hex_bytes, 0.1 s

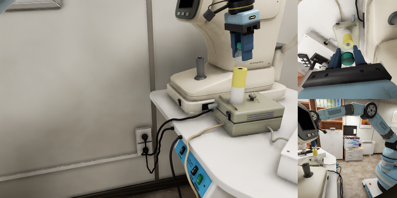R 271 146 635, 17 99 4, -21 0 98, 37. Camera 393, -2 40 92, 100 5 0

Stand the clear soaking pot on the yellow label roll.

80280B805800800800AA7
